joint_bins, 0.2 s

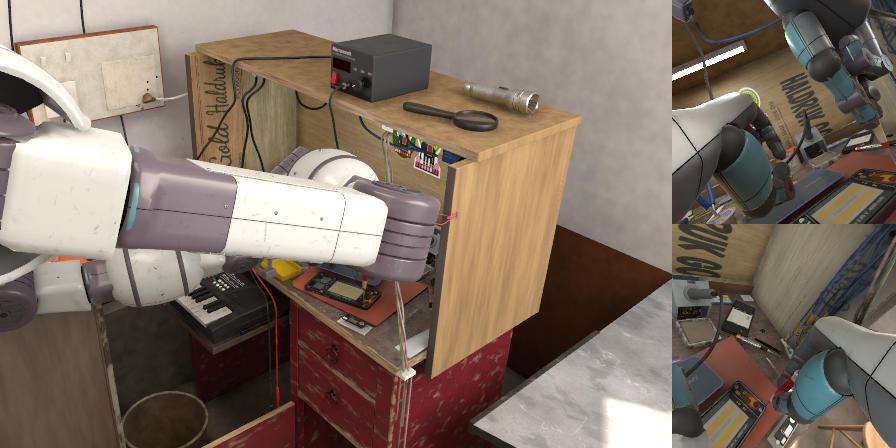R joints 87 18 -97 87 38 -101 128, 742 -17 859, 8 -4 -100, 59 -81 8, 0, tips 22 44 153, 25 70 155, 9 56 79. L joints 25 15 -20 92 -18 -11 43, 793 100 829, 71 -25 -65, -66 5 -75, 0, tips 24 -45 133, 27 -72 135, 9 -54 93. Torso joints 524. Base. Camera -74 -853 1592, 58 66 -47, 76 -65 3

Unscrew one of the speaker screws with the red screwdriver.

130 134 124 136 122 140 115 0 128 128 128 128 128 128 128 128 128 128 128 128 128 128 128 128 0 128 128 128 128 128 128 128 128 128 128 128 128 128
